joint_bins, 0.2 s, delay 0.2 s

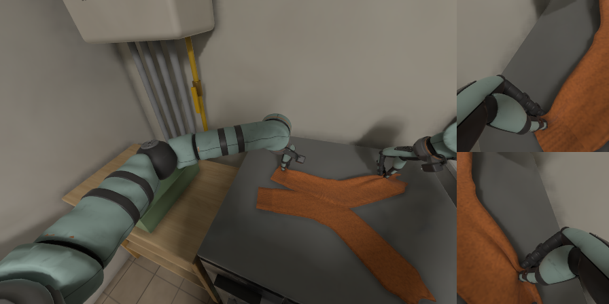R joints 89 50 -73 53 122 -64 -9, 703 -228 876, -5 -5 -100, 74 67 -7, 0, tips 12 31 106, 18 43 105, 3 42 106. L joints 86 39 -64 82 80 -82 72, 638 57 879, -6 1 -100, -97 25 6, 0, tips 12 -31 106, 18 -42 105, 3 -42 107. Torso joints 177. Base. Head 24 28. Camera 192 36 1303, 69 35 -64, 39 -92 -9

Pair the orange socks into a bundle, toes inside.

136 134 129 135 128 122 140 0 129 129 128 128 126 128 128 128 128 137 129 131 128 136 120 132 0 128 128 128 128 128 128 128 128 128 128 128 128 128 128 128
